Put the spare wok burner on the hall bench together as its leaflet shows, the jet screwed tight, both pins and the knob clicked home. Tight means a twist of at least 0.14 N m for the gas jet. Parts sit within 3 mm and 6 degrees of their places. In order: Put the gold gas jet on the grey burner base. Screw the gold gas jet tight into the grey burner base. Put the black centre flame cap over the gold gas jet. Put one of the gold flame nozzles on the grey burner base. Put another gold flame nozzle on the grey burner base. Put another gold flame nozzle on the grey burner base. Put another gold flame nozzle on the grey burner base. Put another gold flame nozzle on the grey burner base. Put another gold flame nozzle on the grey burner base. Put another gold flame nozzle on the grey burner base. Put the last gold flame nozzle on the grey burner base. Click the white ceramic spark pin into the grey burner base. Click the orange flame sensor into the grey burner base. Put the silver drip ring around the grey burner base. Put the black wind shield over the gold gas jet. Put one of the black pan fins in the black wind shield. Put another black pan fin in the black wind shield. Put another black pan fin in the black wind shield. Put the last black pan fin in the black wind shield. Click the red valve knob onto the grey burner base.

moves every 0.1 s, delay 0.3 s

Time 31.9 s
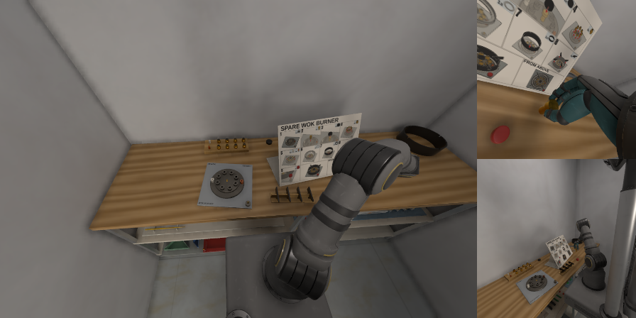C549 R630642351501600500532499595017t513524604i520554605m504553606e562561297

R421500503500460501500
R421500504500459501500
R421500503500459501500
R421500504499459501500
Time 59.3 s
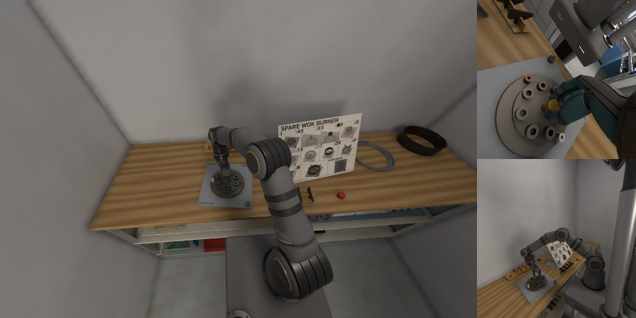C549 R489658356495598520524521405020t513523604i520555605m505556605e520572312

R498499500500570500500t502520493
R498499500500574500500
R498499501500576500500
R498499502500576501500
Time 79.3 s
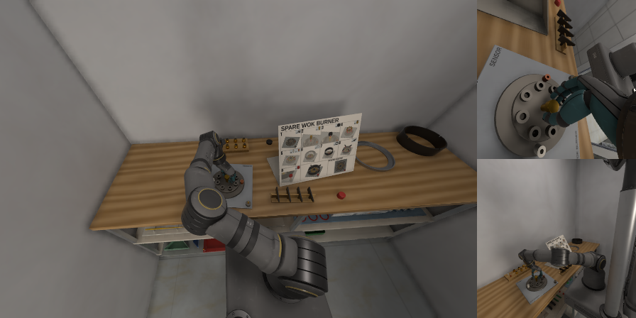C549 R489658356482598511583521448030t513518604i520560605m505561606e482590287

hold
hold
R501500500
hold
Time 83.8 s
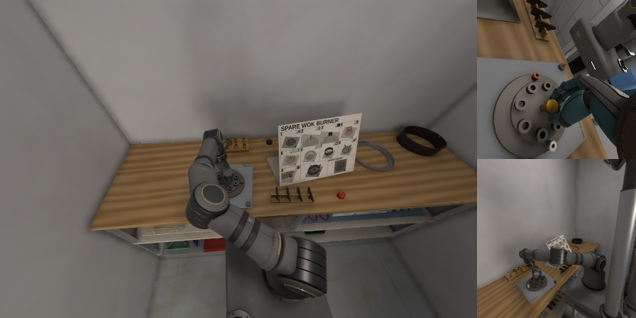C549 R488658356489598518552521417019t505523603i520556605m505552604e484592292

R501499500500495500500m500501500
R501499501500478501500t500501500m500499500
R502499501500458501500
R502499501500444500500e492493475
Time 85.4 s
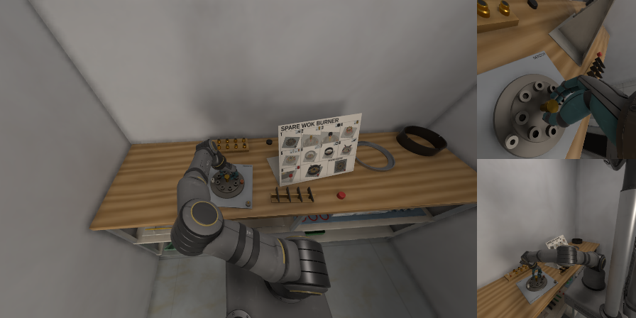C549 R489658356480598498597520509030t513518604i520560605m506560605e481585277

Ri500496500m500496500
Rt500499500i500496500m500496500
Ri500496500m500496500
Ri500496500m500495500
Rt500501500i499500500m499500500
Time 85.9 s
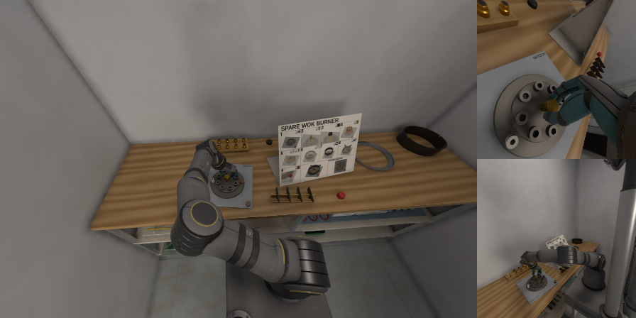C549 R489658356480598498597520509024t513521604i520557605m506557605e481586277

Rt501512498i499496499m499496498
Rt502521494i498491497m499492496
Rt502525492i498488496m500489495
R501499500500507501500t502523492
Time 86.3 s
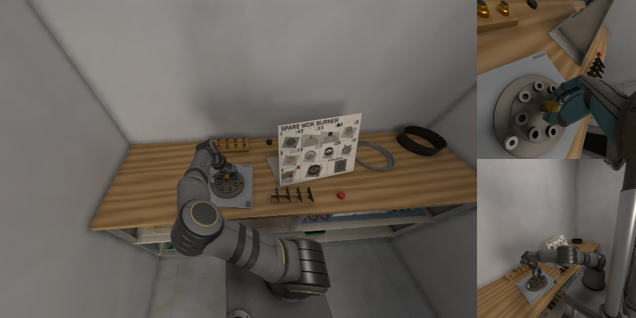C549 R489658356480598498597520509022t513520604i520554605m505554605e481586277

R501499500500517501500t502524491i498486495m500488495
R501499499500527501500
R501499499500532500500t503524491
R500499499500534500500t505524491i497488496
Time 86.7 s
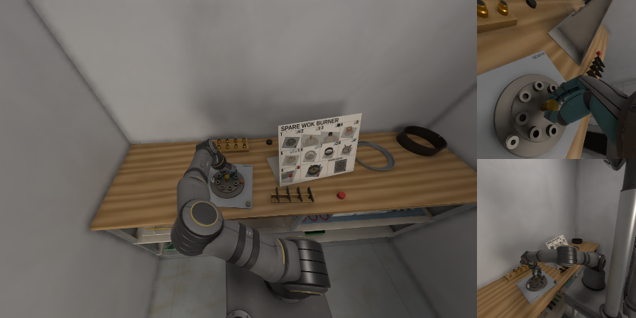C549 R489658356479598499598521506018t512523604i520554605m506553604e481586277

R500499499499534500500
R500499498499528501500t509524491m498486494
hold
R500499499500508501500t512523492
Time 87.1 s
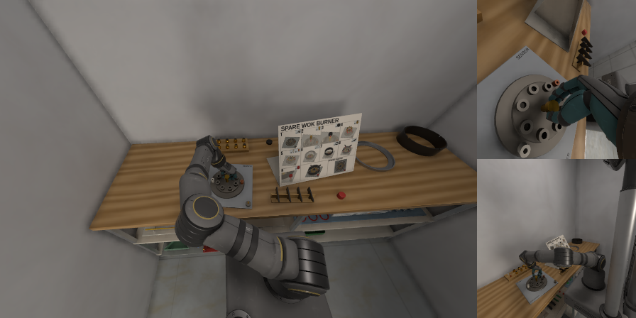C549 R489658356480598506594521473018t507523604i520552605m507554605e481588281

hold
Rt513524492
Rt513524491i498487495m500489496
R501500502500504501500
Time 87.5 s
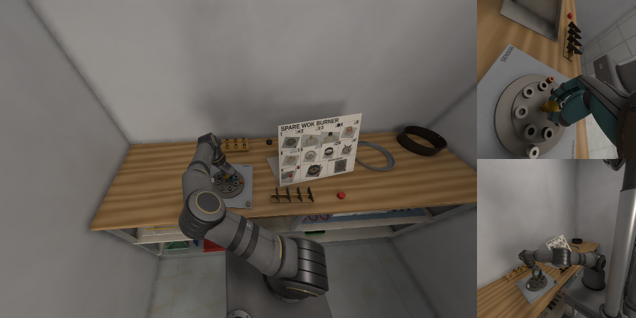C549 R489658356482598509587521455017t507524604i520552605m505553605e482590285

R501500501500516501500
R501500501500530500500e503507514
R500500501500541500500
R500499501500542500500t514524491i497486495
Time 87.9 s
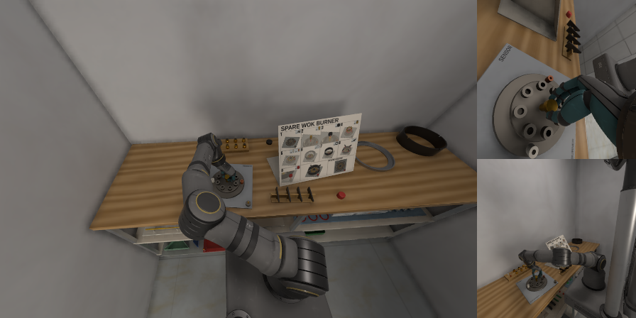C549 R489658356482598510586521453016t509524604i521553605m506551605e482590285

R502499503500531501500
hold
Rt516522491i496484494m499494497
hold
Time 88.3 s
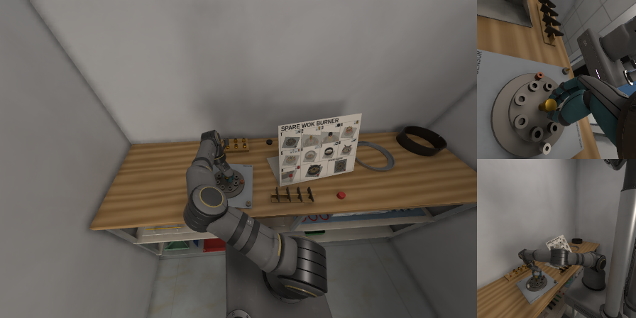C549 R488658356487598516560520423013t507526603i522553605m506548604e483592290

hold
R504499504501501500500t515521491
Rt509510498i498492498m500498499
Rt500499500i501500500m501500500
Ri500501500m500501500
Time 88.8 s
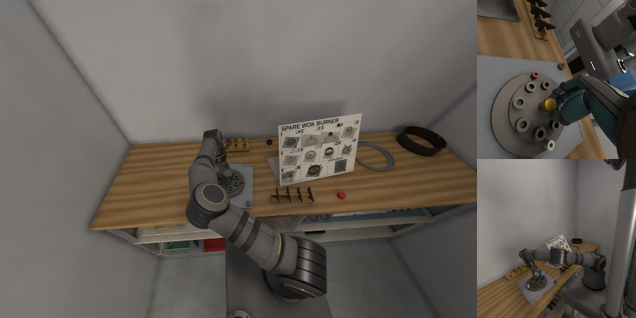C549 R488658356488598517553520418012t507527603i522553605m505548604e484592292

Rt501498500i500501500m500502500
R504500503t502498500i499502500m500502500
Rt502497500i500503500m500502500
Rt505494500i499506499m500508500
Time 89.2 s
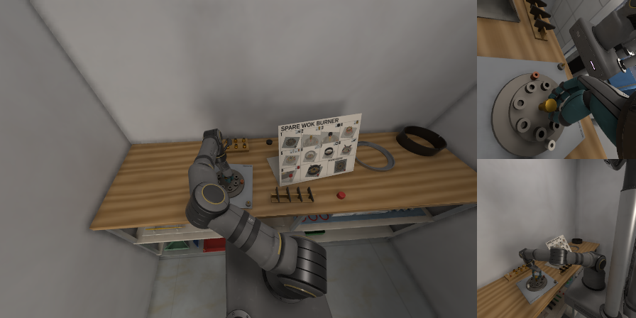C549 R488658356488598517552521417015t505525603i522555606m505550604e484592292

Rt507494501i499504500m500509501
Rt507496501m501509501
Rt503499501i499500500m500503501
R501500500500487500500t501501501
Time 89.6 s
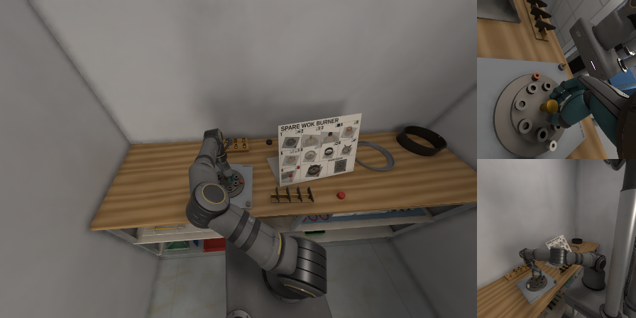C549 R489658356488598518552521417026t508520603i521559605m505556604e484592292

R502500501500468500500m500498500e495498487
R502499501500450500500t500501500
R502499502500440500500e492493472
R502499502500436500500
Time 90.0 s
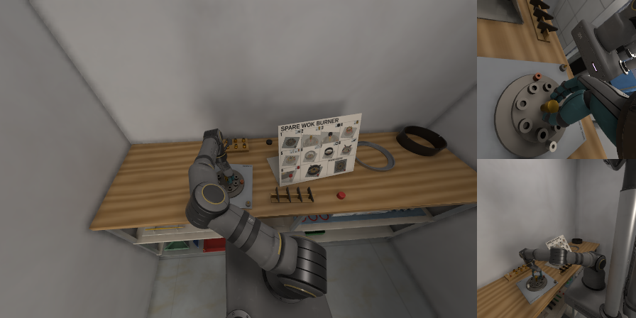C549 R489658356487598517557521421031t513518605i520560605m505561605e484592291

R502499502500435500500
R501499502500447499500
R501499501500466499500
hold
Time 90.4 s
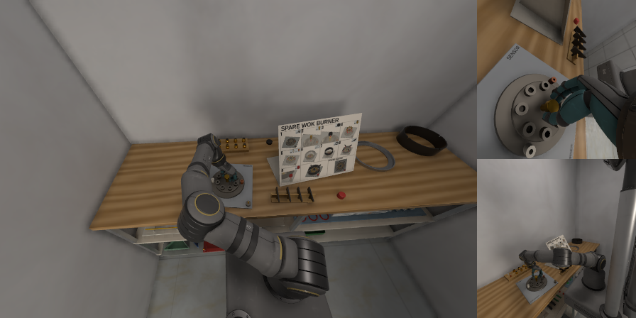C549 R489658356479598506593522472029t513518605i520560605m505560605e482589284

hold
R501500500
hold
Rt500503500i500497500m500496500
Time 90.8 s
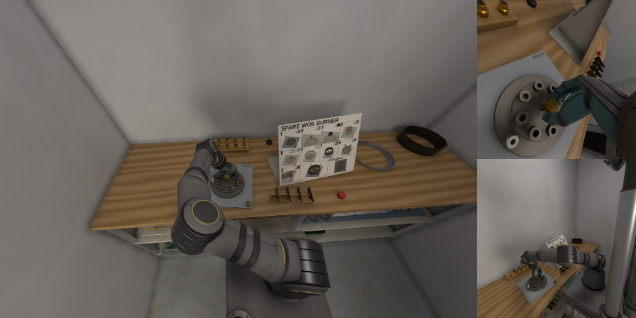C549 R489658356479598498597521509029t513518605i520560605m505560605e482585278

Rt500505500i500496500m500495500
Ri500496500m500495500
Rt500502500i500495500m500495500
Rt500499500i500496500m500495500
Rt500501500i499500500m500499500
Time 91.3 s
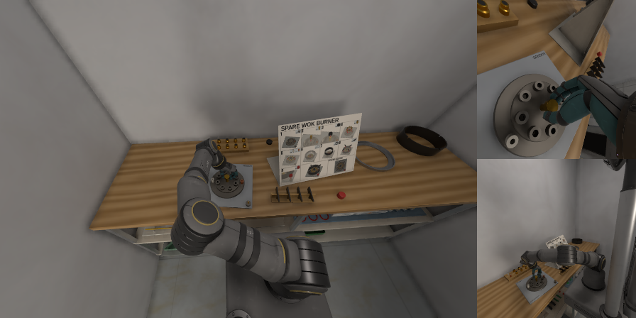C549 R489658356479598498597521509023t513521605i520557605m505556605e482585277

Rt501512497i499497499m500496498
Rt502522493i499492497m499492496
R501500500500503500500t502527490i499488496m499488494
R501500500500512500500
R501500500500522500500i498488496m500488495
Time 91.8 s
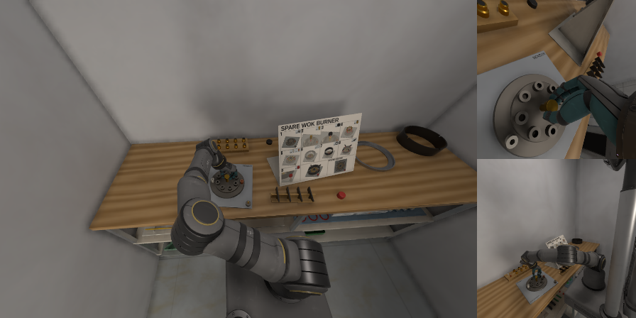C549 R489658356479598498597521509021t513521605i520555605m506554606e482585277

R501500500500530501500
R501500499500533501500t504525490e499512515
R501500499500534500500
R500500499500532500500t508525491
